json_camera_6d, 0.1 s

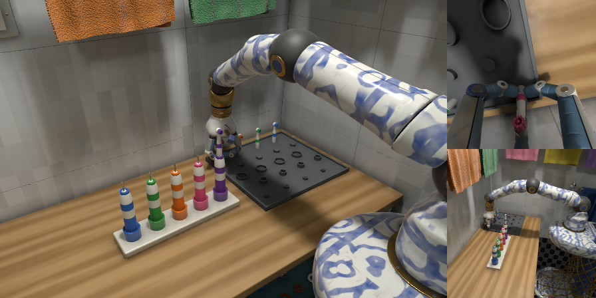R -8 23 1050, -1 84 55, -98 -12 16, 8, tips 0 -13 132, 11 6 132, -9 6 133. Base. Camera 567, -2 -87 -50
{"arm": {"position": [-0.008, 0.023, 1.050], "rotation": [-0.201, 0.534, -0.821, -0.980, -0.121, 0.161], "gripper": 0.008, "thumb": [0.000, -0.013, 0.132], "index": [0.011, 0.006, 0.132], "middle": [-0.009, 0.006, 0.133]}, "base": [0.000, 0.000, 0.000]}

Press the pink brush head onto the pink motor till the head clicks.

{"arm": {"position": [-0.008, 0.007, 1.039], "rotation": [-0.201, 0.534, -0.821, -0.980, -0.120, 0.161], "gripper": 0.000, "thumb": [0.000, -0.006, 0.128], "index": [0.003, 0.002, 0.126], "middle": [0.000, 0.000, 0.126]}, "base": [0.000, 0.000, 0.000]}
